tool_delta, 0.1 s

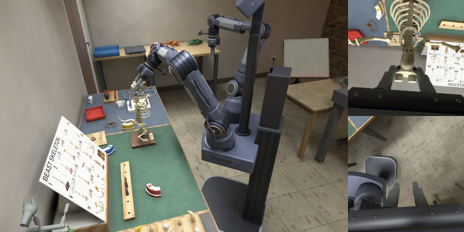R 238 457 1539, -1 100 1, 28 0 96, 28. L -230 484 1150, -66 73 -16, 24 0 -97, 46. Base. Camera 849, -2 51 86, 100 5 0

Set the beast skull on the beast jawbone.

R500500500500500500500 L500500502501500499490
